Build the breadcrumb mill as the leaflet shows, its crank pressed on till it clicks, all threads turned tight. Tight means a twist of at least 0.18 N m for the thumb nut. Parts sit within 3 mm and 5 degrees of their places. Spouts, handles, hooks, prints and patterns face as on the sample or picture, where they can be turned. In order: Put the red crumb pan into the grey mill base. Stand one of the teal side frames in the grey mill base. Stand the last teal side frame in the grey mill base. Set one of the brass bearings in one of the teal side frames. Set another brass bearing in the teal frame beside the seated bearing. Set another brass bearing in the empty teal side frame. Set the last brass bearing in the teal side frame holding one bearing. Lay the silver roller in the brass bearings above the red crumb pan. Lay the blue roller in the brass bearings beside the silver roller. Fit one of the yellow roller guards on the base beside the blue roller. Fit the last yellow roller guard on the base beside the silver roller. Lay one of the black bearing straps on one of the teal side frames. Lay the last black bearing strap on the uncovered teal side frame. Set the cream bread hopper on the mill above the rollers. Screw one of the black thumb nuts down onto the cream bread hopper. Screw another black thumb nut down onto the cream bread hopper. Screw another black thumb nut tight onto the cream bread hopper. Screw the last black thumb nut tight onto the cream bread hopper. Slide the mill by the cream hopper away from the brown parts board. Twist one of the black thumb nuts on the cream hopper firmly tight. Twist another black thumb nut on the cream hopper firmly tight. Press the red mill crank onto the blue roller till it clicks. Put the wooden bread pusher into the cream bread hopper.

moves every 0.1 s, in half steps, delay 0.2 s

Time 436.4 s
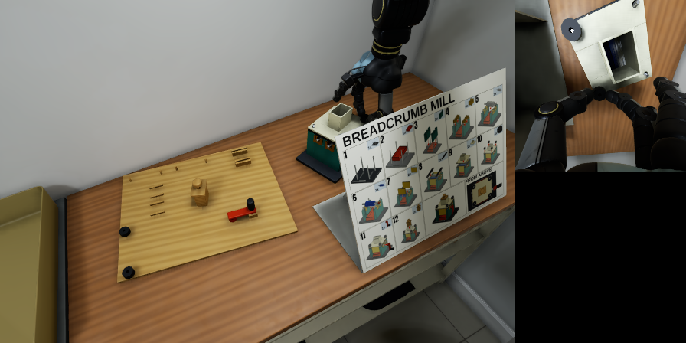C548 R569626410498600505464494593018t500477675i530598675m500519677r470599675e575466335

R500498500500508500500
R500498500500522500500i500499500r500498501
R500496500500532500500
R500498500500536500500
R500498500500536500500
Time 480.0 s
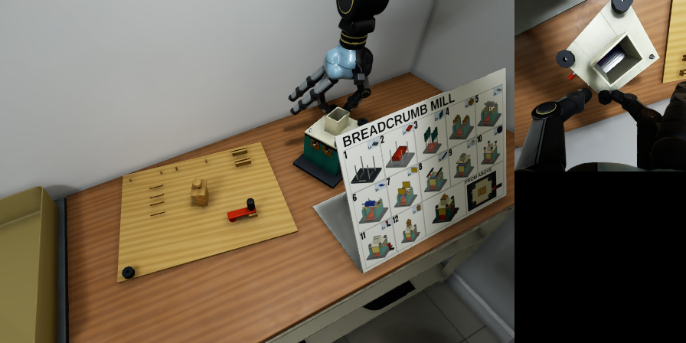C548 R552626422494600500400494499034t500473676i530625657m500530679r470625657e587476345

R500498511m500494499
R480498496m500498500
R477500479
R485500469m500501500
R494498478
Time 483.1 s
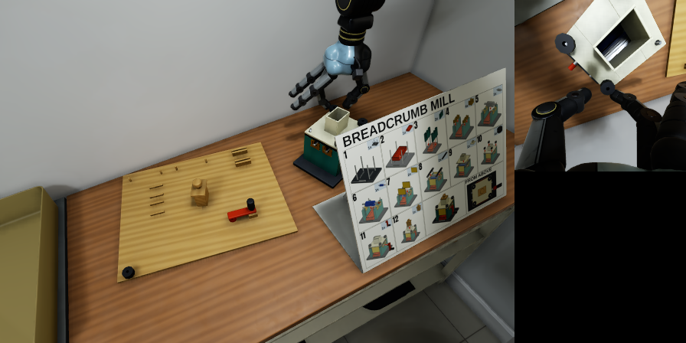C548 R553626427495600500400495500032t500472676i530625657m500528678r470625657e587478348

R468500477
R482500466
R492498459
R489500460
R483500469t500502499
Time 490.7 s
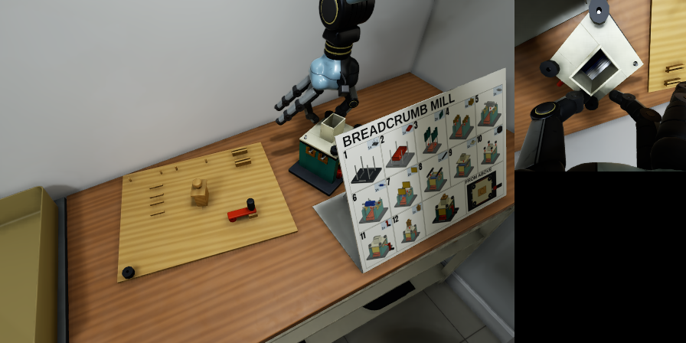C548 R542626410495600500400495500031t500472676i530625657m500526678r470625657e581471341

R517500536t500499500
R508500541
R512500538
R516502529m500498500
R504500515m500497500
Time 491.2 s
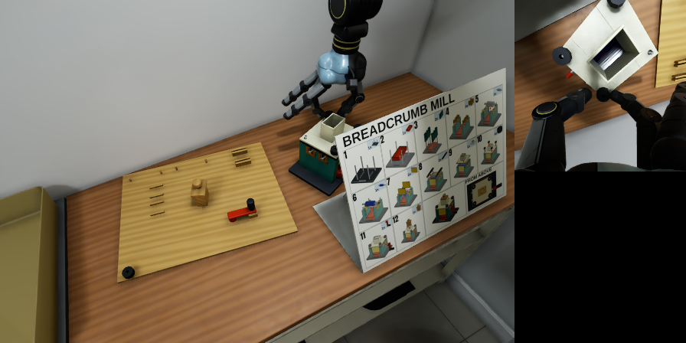C548 R547626417494600500400494500032t500473676i530625657m500527678r470625657e583474344

R485498504m500498500
R470500489
R468500477
R482500466m500501500
R494498458
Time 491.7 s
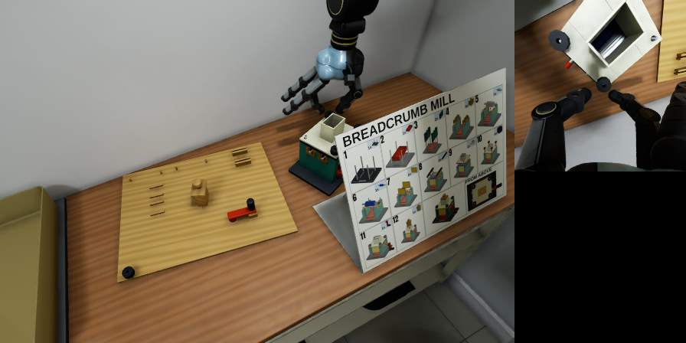C548 R546626420494600500400494500030t500472676i530625657m500525678r470625657e583475345

R489500460
R482500470t500503499
R495502482
R514502493t500504499
R529500508
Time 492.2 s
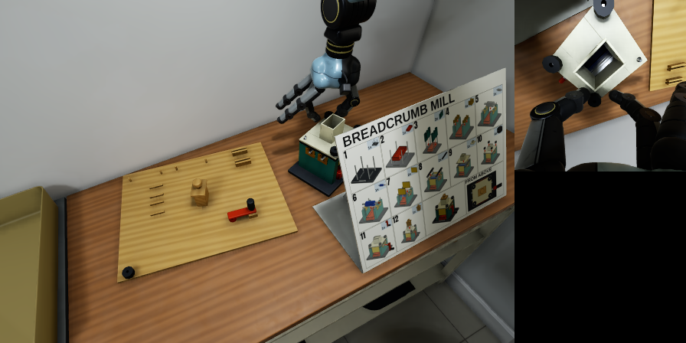C548 R542626411495600500400495500033t500470676i530625657m500526678r470625657e580471341

R532500523
R519500537t500500501
R507500543t500499500
R510500537m500497499
R515500526t500499500m500496499
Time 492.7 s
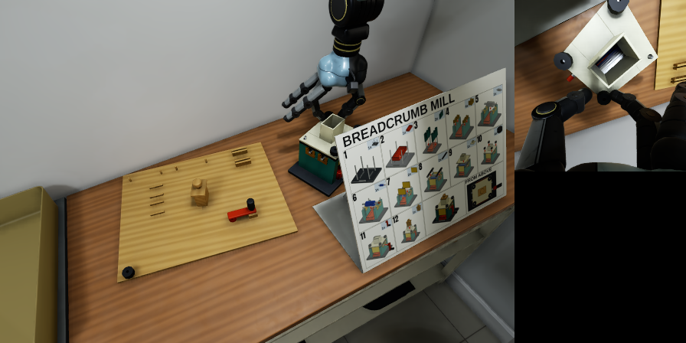C548 R547626414494600500400494500032t500473675i530625657m500528679r470625657e583473343

R501498512
R482500496m500499500
R478500480
R486500468
R495498476
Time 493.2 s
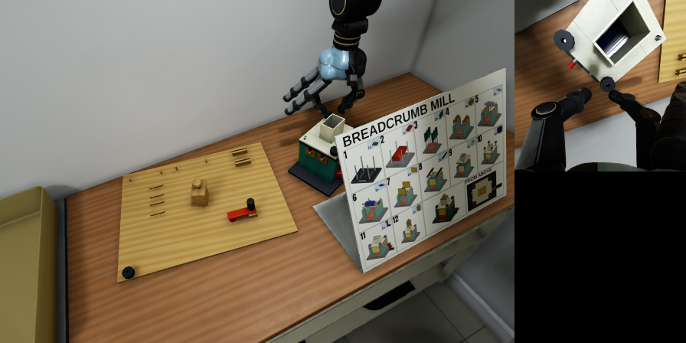C548 R547626420494600500400494500030t500472676i530625657m500525678r470625657e584475345

hold
hold
hold
hold
R497500501
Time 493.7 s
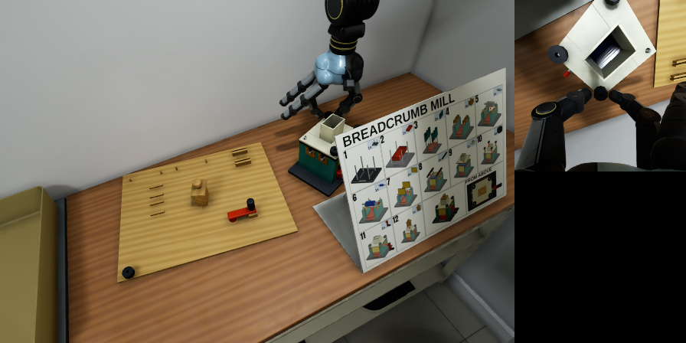C548 R545626416495600500400495500030t500472676i530625657m500525678r470625657e582473343

R494500504
R490500509
R488500508
R491500490
R494498469
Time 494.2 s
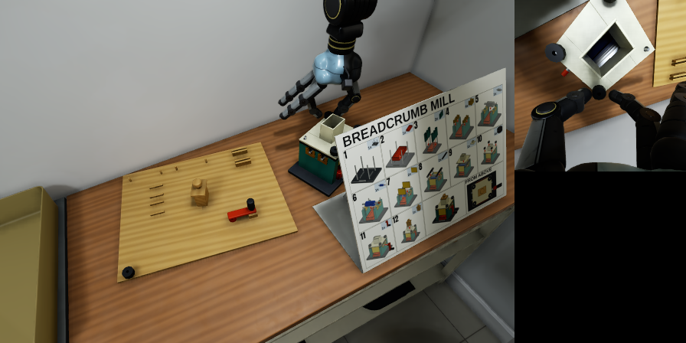C548 R544626416495600500400495500030t500472676i530625657m500525678r470625657e582474344

R488498462
R483500469
R496502483t500503499
R516500494t500504499
R529500508
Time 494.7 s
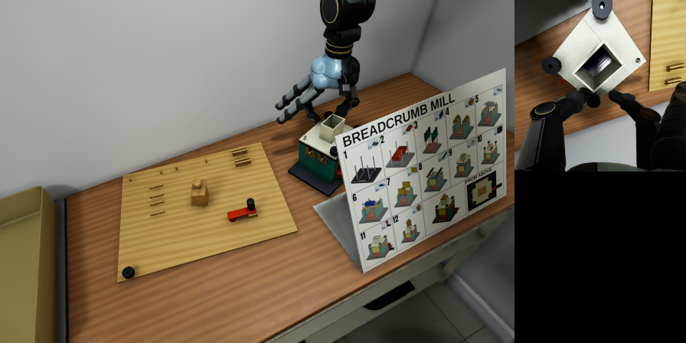C548 R542626411495600500400495500032t500470676i530625657m500525678r470625657e580471341

R530500522t500501500
R517500536
R507500543t500499500
R512500538
R517500527
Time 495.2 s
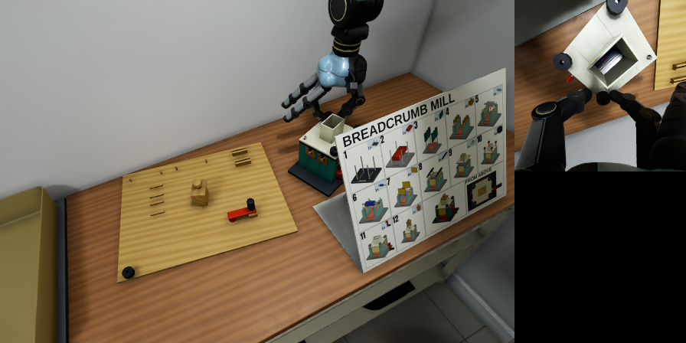C548 R547626415494600500400494500031t500473676i530625657m500527678r470625657e583473344

R502500514m500497499
R483500503m500499500
R471500492
R470500478
R483498464
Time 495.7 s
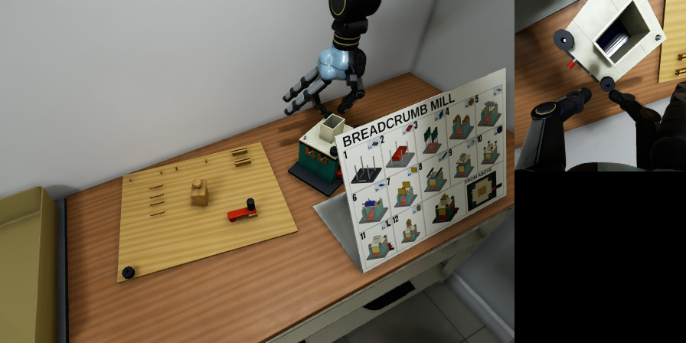C548 R547626420494600500400494500030t500472676i530625657m500525678r470625657e584475345

R493498457
R489500460t500501500
R484500471
R496500483t500502500
R515500496t500503500
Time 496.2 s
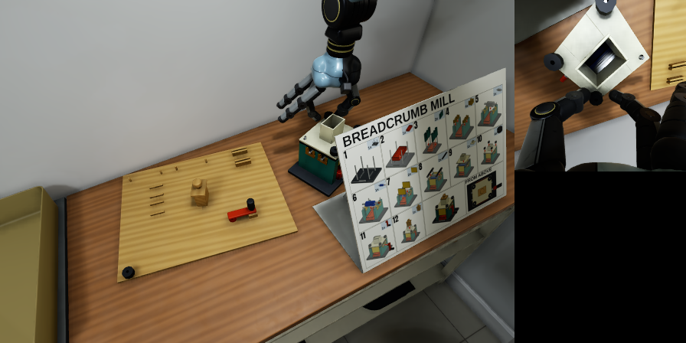C548 R542626411495600500400495500032t500470676i530625657m500526678r470625657e580471341

R528500510
R530500522t500501500
R518500534
R508500541t500499500
R512500538
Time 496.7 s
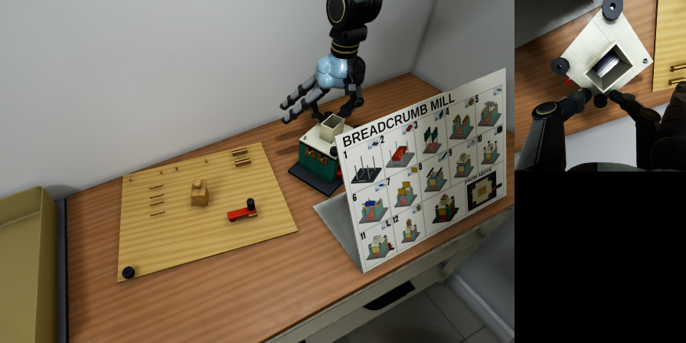C548 R547626413494600500400494500030t500473676i530625657m500526678r470625657e583472342

R516502529m500497499
R502500516
R483500503
R472500490
R471500476m500501500
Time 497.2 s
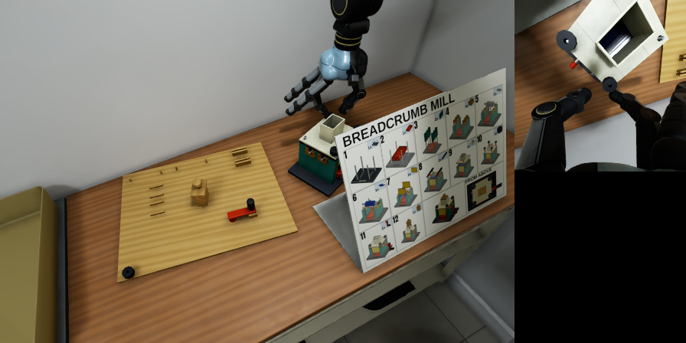C548 R549626420494600500400494500030t500472676i530625657m500526678r470625657e584475345

R482498466
R492498459
R489500460
R485500469
R494500480t500504499
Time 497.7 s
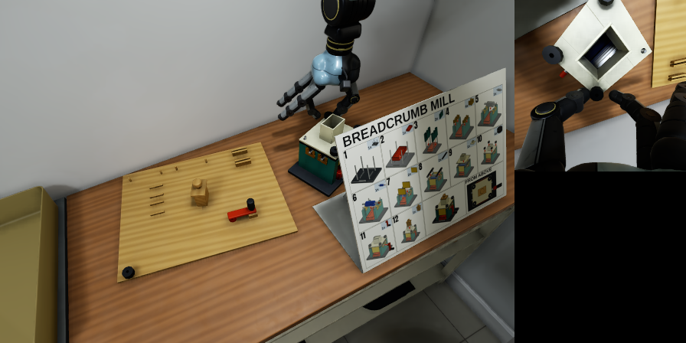C548 R543626414495600500400495500032t500470676i530625657m500526678r470625657e581473343

R513500490t500505499m500499500
R527500508
R530500522
R520500535t500500499m500499500
R512500542t500499500
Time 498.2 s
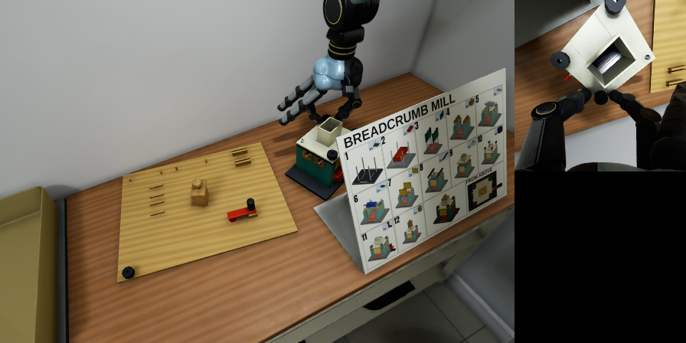C548 R545626411495600500400495500031t500473676i530625657m500526678r470625657e582471341

R513502539m500493498
R515502526m500495499
R500498511m500499500
R484498497
R478500480
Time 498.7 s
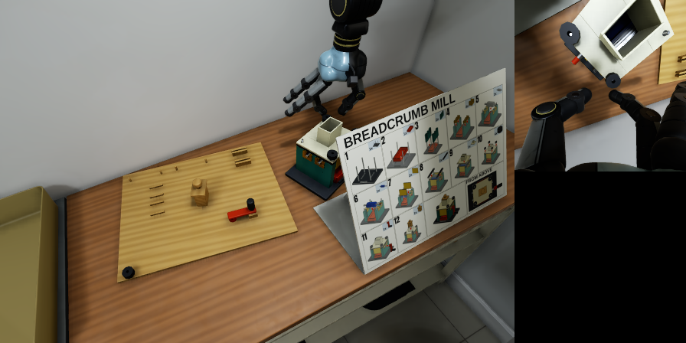C548 R549626420494600499400494500029t500473676i530625657m500525678r470625657e585475345

R485500469500498500500
R493498477500486500500
R497498492500472500500
R500502500500466500500
R501502498500466500500
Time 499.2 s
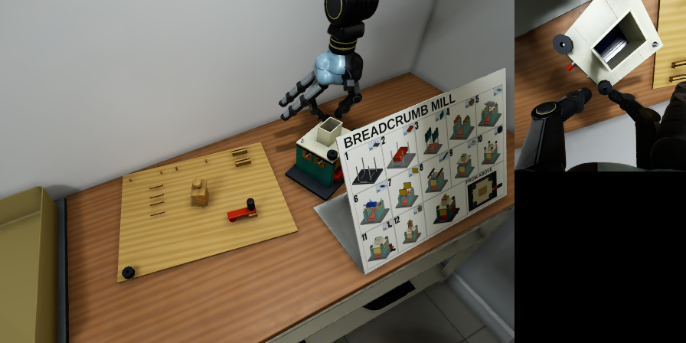C548 R545626415495600500400495493030t500473676i530625657m500525678r470625657e584473344

R501500498500466500500
R503500499500470500500
R502500501500482500500
R503500499
Rm500497499
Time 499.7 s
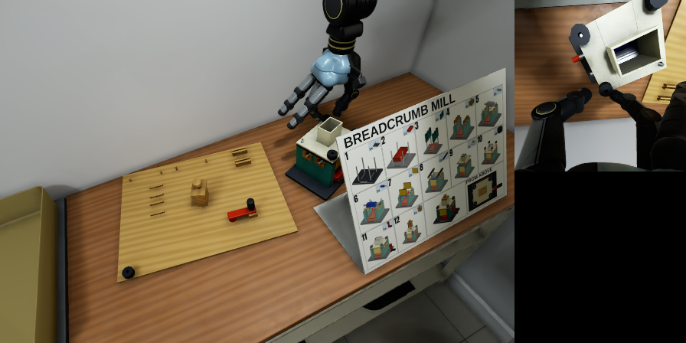C548 R545626415495600498406494465032t500473676i530625657m500528679r470625657e587475345

Rm500496499
Rt500501500m500498499
R499500493t500504500
R498500486
R497500483t500504500m500499500
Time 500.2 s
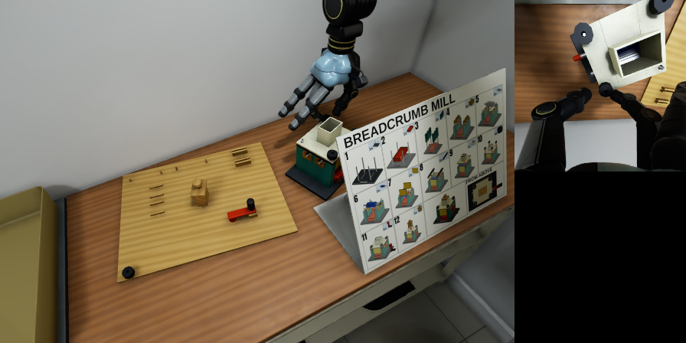C548 R545626415495600498407494463032t500473676i530625657m500528678r470625657e588475345

R496500485t500504500
R495500491500498500500t500504500
Rt500504500
Rt500506498i500499501m500490497r500498501
Rt500515494i500496503m500476491r500495504
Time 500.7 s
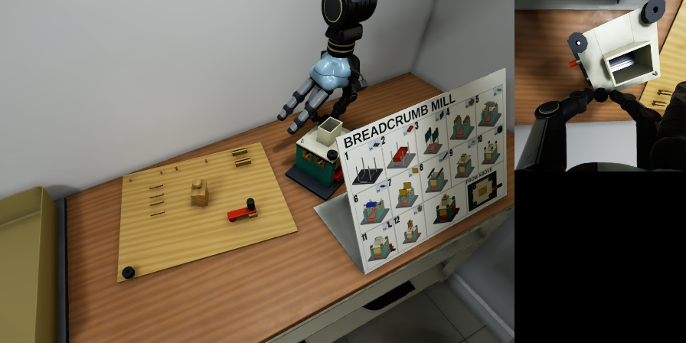C548 R544626412495600498407495462026t500477676i530625657m500527678r470625657e587473344

R498500499500502500500t500524489i500492506m500464483r500493506
R498500499500512500500t500526487i500492507m500463481r500492506
R498498499500526500500t500528487i500492506m500463481r500492506
R498498499500534500500t500527487i500492506r500492506
R498498499500536500500i500492506r500492505
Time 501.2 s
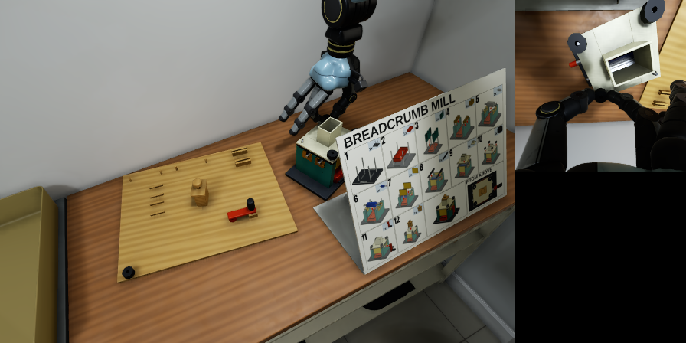C548 R544626412495600498406495465019t500479675i530618663m500521676r470618662e586473344

R498498499500536500500i500492505r500492505
R498498499500534500500i500492505r500492505
R498498499500534500500i500495503r500492505
R499498497500536500500i500495503r500492505
R499498497500536500500i500496502r500492504
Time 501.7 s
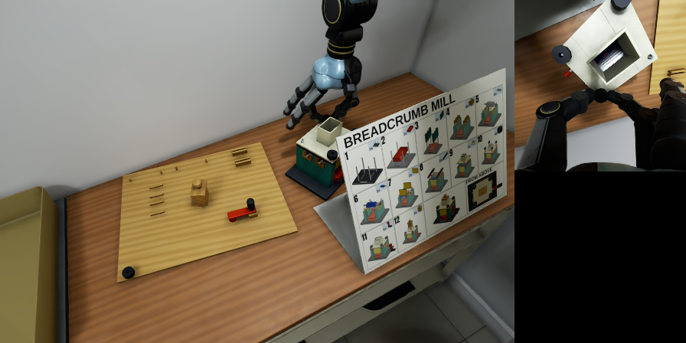C548 R544626411495600500400495497018t500480675i530606671m500521676r470606670e582472342

R499498497500536500500
R499498497500536500500
R501498498500536500500i500497501r500497501
R499498497500534500500
R499498497500534500500
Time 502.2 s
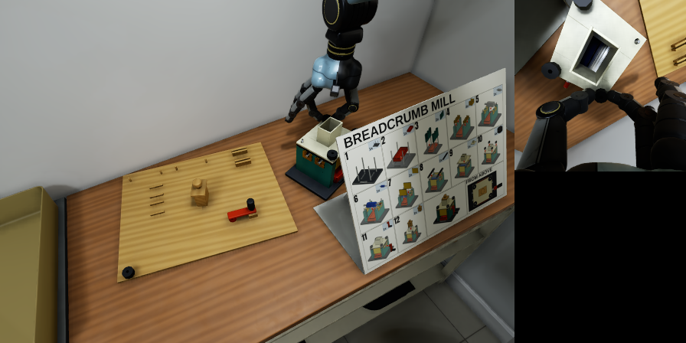C548 R543626411495600501405495531018t500480675i530600674m500521676r470596676e576470340

R499498497500536500500i500496501
R499498497500536500500
R499498497500534500500
R499498497500534500500
R502498496500536500500
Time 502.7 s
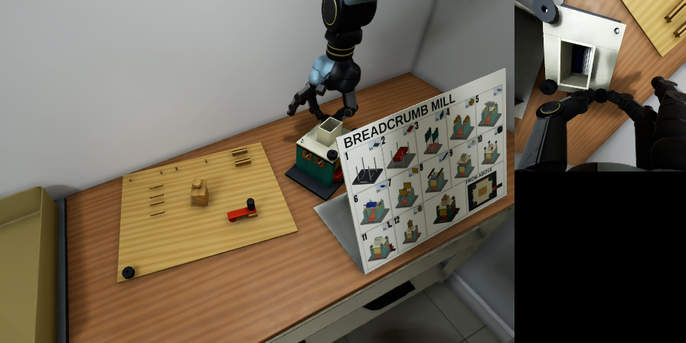C548 R543626411496600503422495563018t500480675i530594676m500521676r470594676e570469337

R500498496500536500500
R502498496500524500500
hold
hold
R500500500500500500500
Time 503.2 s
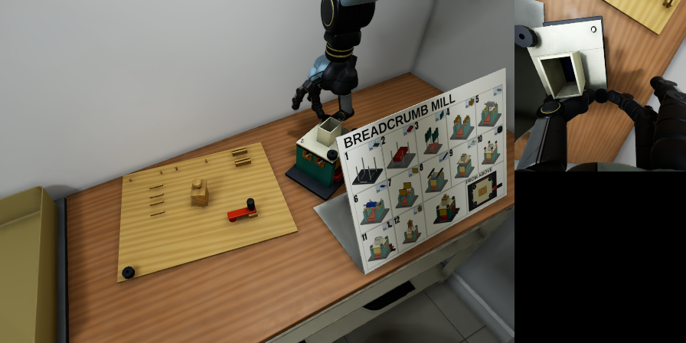C548 R543626411497600504442494581018t500481675i530594676m500522677r470594676e566469336

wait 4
Rt500513495m500479492
Rt500499500m500499500
Rm500501500
R501500498
Rt500500499
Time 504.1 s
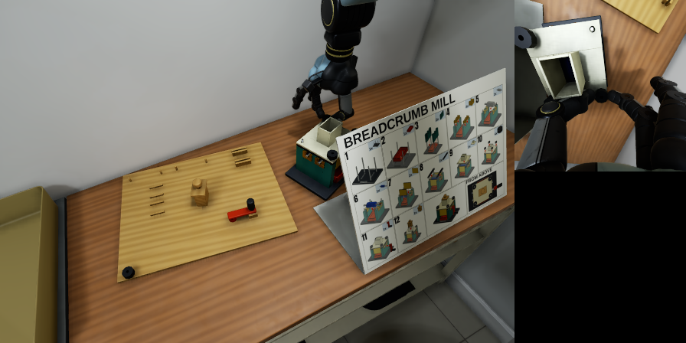C548 R543626411496600504443494582022t500479675i530594676m500524677r470594676e566469336

Rt500499500i500502499m500500499r500502499
R500500500t500497500
hold
R500500500500498500500
R501498498500492500500t500498500
R501498498500482500500m500500501
R502498501501470498500t500499500
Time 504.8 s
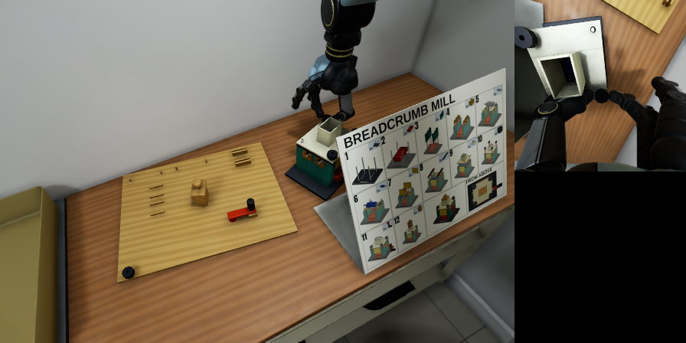C548 R543626411496600504441494581025t500477675i530596675m500525676r470596676e566469336

R499498502501458498500t500501500
R499500502500446500500m500499500
R502500501500440500500t500498500i500513494r500513493
R503498503500436500500t500497501i500516491r500517491
R499498502500440500500i500520488m500500501r500517490
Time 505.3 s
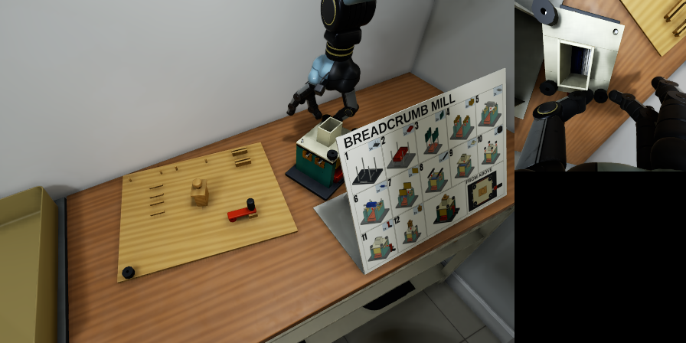C548 R543626411496600503416495554026t500476675i530596675m500525677r470596675e571469337

R499500502500448500500t500497501i500517488r500515489
R500500500500460500500i500513490r500513490
R500500500500470500500i500508494
R499500502500480500500
R499500502500488500500i500502498r500502498
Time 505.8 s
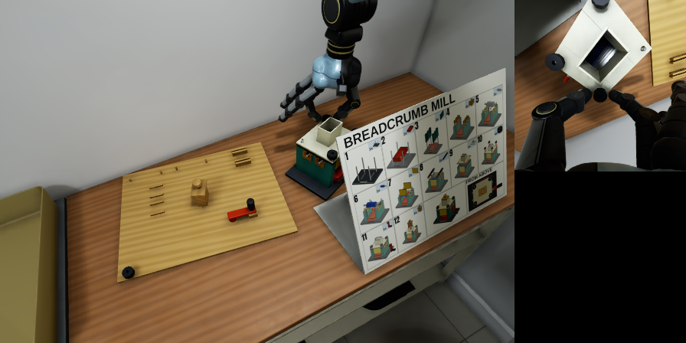C548 R543626411495600501400495508029t500473676i530621660m500525678r470621660e580471341

hold
hold
R501500503498500499500i500505496
R499502508i500505496
R493502512
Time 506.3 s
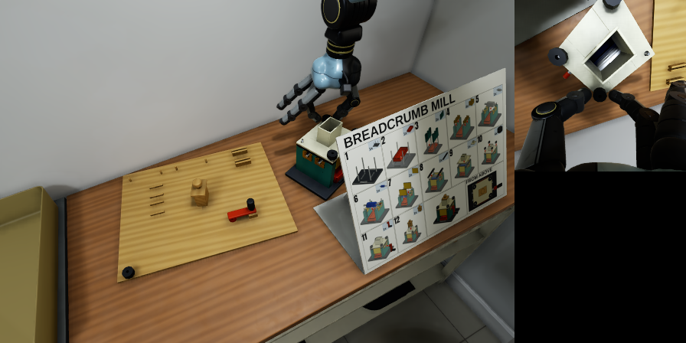C548 R543626412495600500400495500030t500472676i530620661m500525678r470624657e581472342

R487500510
R491498490
R497500468
R491500461
R485500469t500502500
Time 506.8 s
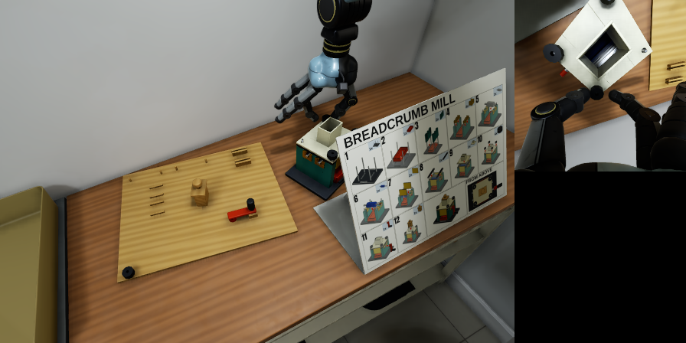C548 R542626412495600500400495500031t500471676i530625657m500525678r470624657e580472342

R498500484
R515500496
R528500510499500502500
R530500522
R520500535
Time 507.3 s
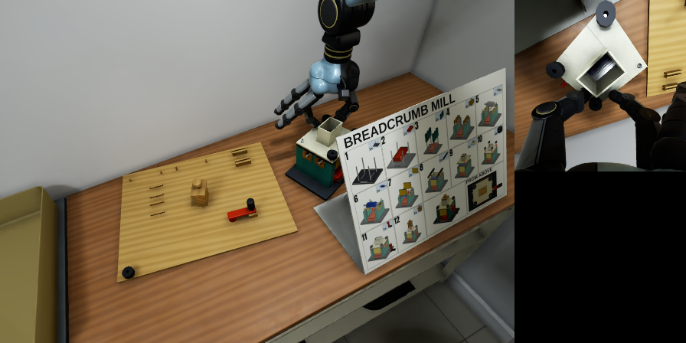C548 R542626407495600500400495500030t500472676i530625657m500525678r470624657e580469339

R508500541
R510500537
R516500529m500497499
R503500517
R485500504m500496498
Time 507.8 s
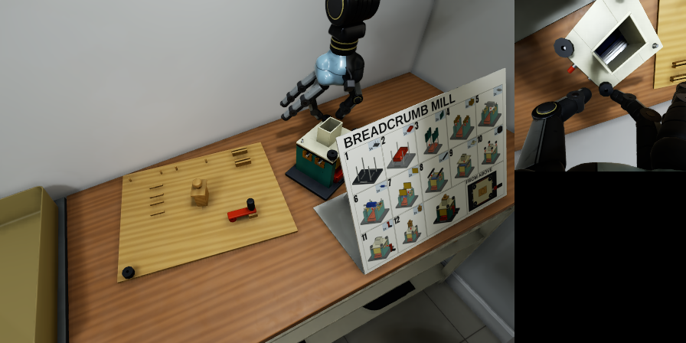C548 R546626416495600499400495500033t500472676i530625657m500528679r470624657e583473343

R471500492m500497499
R470498478m500499500
R483498464m500501501
R493500457
R488500462t500501499
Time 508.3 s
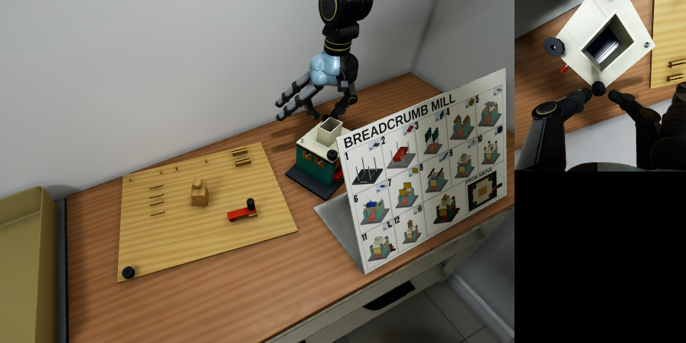C548 R542626413495600500400495500031t500471677i530625657m500525678r470624657e581472342

R482500470
R494500478
R514500489t500505498
R527500508t500505499
R531500524t500502500
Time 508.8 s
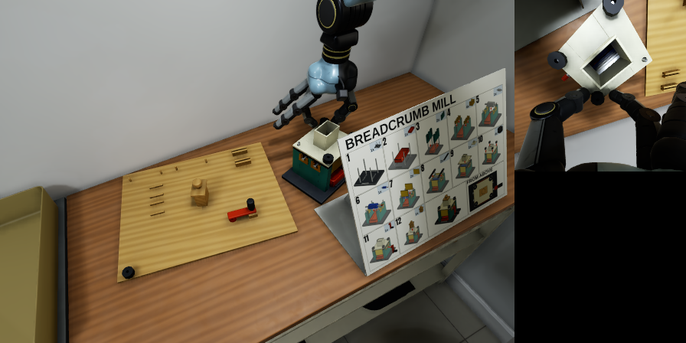C548 R541626406495600500400495500032t500470676i530625657m500526678r470624657e580470340

R519500537
R511500544t500499500m500494498
R513502539t500499500m500491497
R516500527m500492497
R500500511m500498499
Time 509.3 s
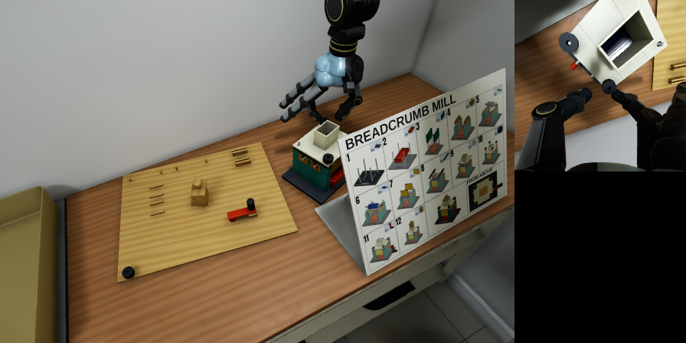C548 R545626414495600499400495500032t500473676i530625657m500529679r470624657e583472342

R482500496m500501501
R478500480
R485498469500496500500
R495498476500486500500
R497500492500474500500
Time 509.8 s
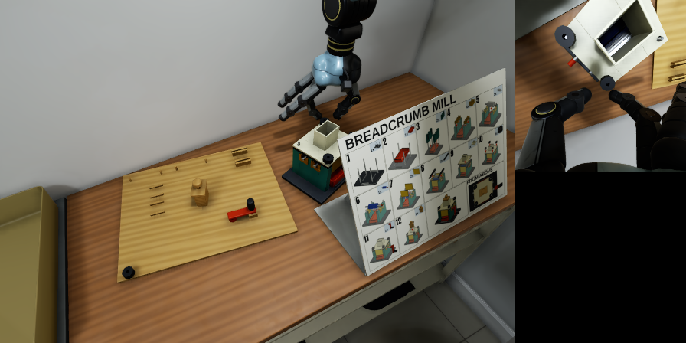C548 R544626414495600499400495500030t500472676i530625657m500526678r470624657e583473343

R498502499500466500500
R501500498500466500500
R502500496500466500500m500498499
R503500499500468500500
R503502499500480500500m500496499
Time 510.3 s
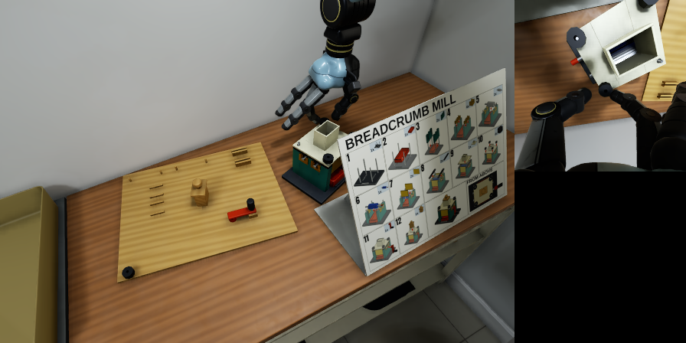C548 R543626412495600499404495474033t500472676i530625657m500528679r470624657e585473343

Rm500495499
R503500499m500494499
Rm500494499
Rt500501500m500497499
R500500496t500504500m500499499
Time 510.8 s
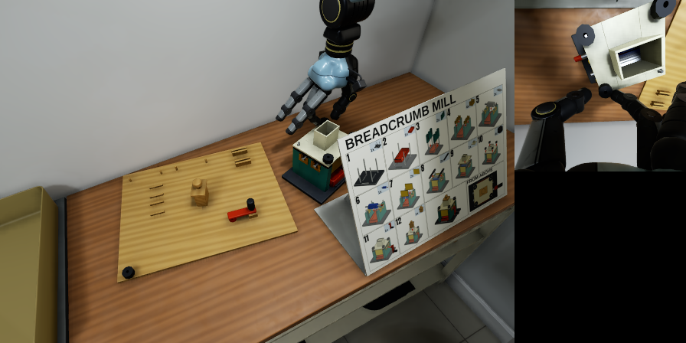C548 R543626411495600498408495462033t500472676i530625657m500529678r470624657e587474344

R498500490
R496500485t500504500m500499500
R493500486t500504500m500500501
R495500491t500504500m500501500
Rt500504500
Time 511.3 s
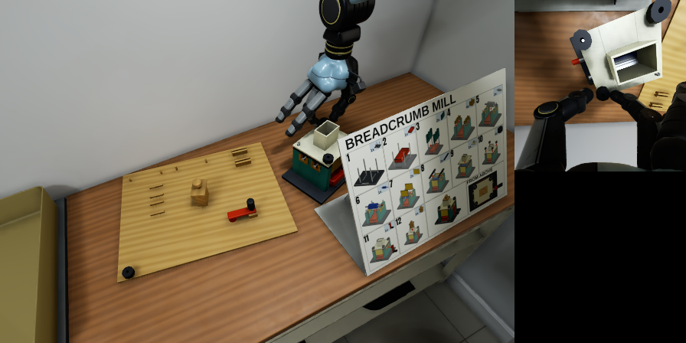C548 R542626409495600498407495462029t500476676i530625657m500528678r470624657e587473343

Rt500502499i500499501m500495498
Rt500510496i500497503m500481494r500496504
Rt500519491i500494505m500468487r500493506
Rt500526488i500491507m500462482r500493506
Rt500522490i500492506m500469486r500492506
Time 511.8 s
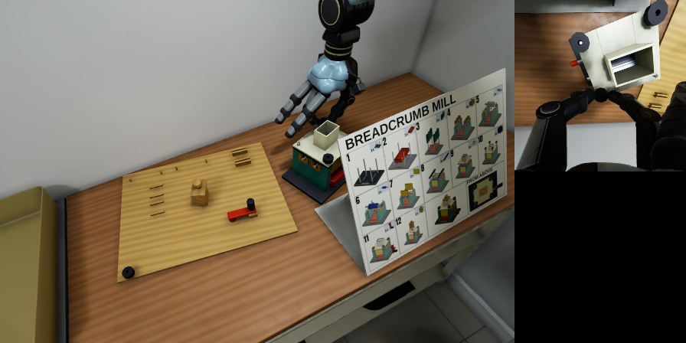C548 R542626409495600498407495463020t500479675i530624658m500523676r470623658e586472343

Rt500523490i500492506m500468486r500492506
Ri500492505m500468485r500492506
Ri500492505r500492505
Ri500492505r500492505
Ri500492505r500492505
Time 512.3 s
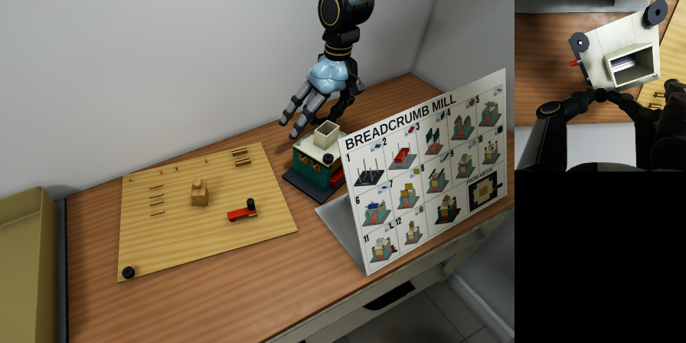C548 R542626409495600498407495463018t500480675i530610668m500521676r470611668e586472343

R498498499500508500500i500492505r500492505
R498498499500524500500i500492504r500493504
R498498499500534500500t500524489m500466484
R498498499500536500500t500526488i500496502m500464482
R498498499500536500500i500496501r500498501
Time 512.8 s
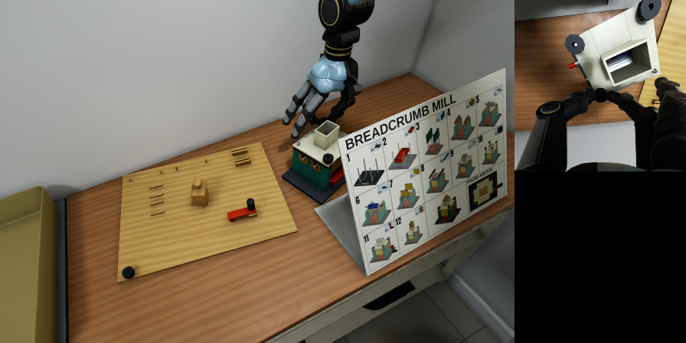C548 R542626409495600498404495473018t500480675i530599674m500521676r470600674e585472342

R500498500500534500500i500497501
R501498498500536500500
R501498498500536500500
R500498500500536500500
R500498500500536500500
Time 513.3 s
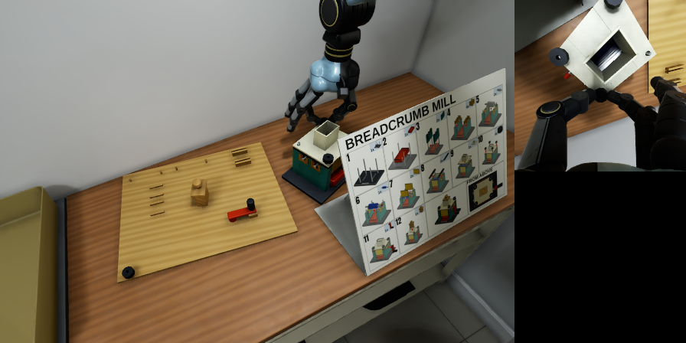C548 R542626408495600500400495507017t500480675i530594676m500521676r470598675e580470340

R500498500500534500500
R500498500500534500500
R500498500500536500500
R500498500500536500500
R500498500500534500500
